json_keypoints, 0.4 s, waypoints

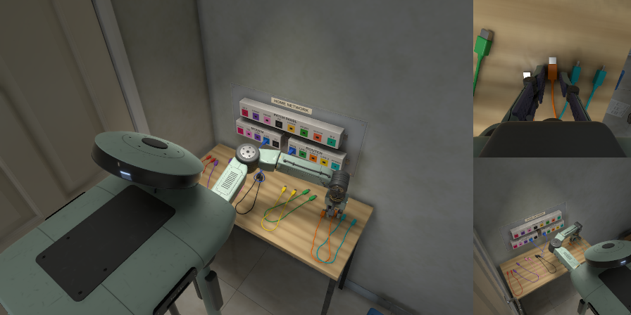R 761 -270 23, 21 3 -98, 12 -99 0, 27. Base. Camera -167 -499 1123, 59 48 -65, 59 -81 -6
{"arm": {"points": [735.5, -274.1, 140.4, 758.0, -247.2, 23.3, 763.7, -293.8, 23.0]}, "base": [0.0, 0.0, 0.000]}

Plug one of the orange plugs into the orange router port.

{"arm": {"points": [735.7, -274.0, 140.0, 759.8, -260.5, 22.8, 762.2, -280.4, 22.8]}, "base": [0.2, 0.0, 0.000]}
